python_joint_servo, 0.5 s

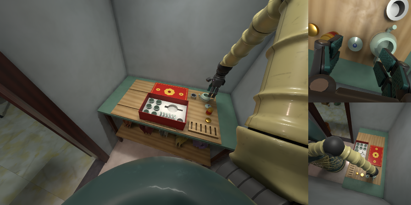R joints 141 26 -26 98 -3 -38 -92, 637 -639 166, -3 3 -100, 85 -53 -4, 73. Torso joints 644. Base. Head -14 47. Camera 128 -21 733, 67 -17 -73, -25 -97 0
arm.servo_j([2.454, 0.461, -0.456, 1.706, -0.045, -0.668, -1.610])
arm.gripper.move(0.073)
torso.move(0.644)
base.move(0.000, 0.000, 0.000)
head.move(-0.249, 0.813)

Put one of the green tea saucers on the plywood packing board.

arm.servo_j([2.524, 0.319, -0.406, 1.932, -0.002, -0.616, -1.518])
head.move(-0.246, 0.813)
